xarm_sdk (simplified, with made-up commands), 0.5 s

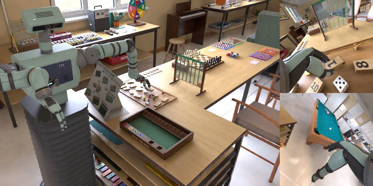R 434 -173 381, 0 0 -100, 100 0 0, 81, tips 13 -10 103, 20 89 104, 5 90 105. L 34 762 35, 38 12 -92, 30 -95 -1, 22, tips 13 -22 104, 19 -57 105, 5 -57 105. Base. Camera 1229 -469 973, -63 60 -50, 69 73 1
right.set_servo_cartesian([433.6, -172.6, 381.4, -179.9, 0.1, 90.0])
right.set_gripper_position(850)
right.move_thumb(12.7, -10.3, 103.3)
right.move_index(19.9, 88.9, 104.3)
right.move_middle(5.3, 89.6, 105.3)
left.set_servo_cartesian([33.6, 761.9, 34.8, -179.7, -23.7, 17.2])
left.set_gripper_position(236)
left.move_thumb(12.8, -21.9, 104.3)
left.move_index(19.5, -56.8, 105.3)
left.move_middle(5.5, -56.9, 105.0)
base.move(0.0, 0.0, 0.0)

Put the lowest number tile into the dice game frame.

right.set_servo_cartesian([433.4, -173.4, 381.6, -179.9, 0.0, 90.0])
right.move_thumb(12.6, -10.3, 103.3)
right.move_index(20.0, 88.9, 104.3)
right.move_middle(5.4, 89.6, 105.3)
left.set_servo_cartesian([101.6, 687.8, 105.2, -166.6, -13.4, -15.6])
left.set_gripper_position(83)
left.move_thumb(13.9, -33.9, 101.3)
left.move_index(19.1, -49.7, 103.6)
left.move_middle(5.4, -50.9, 103.2)
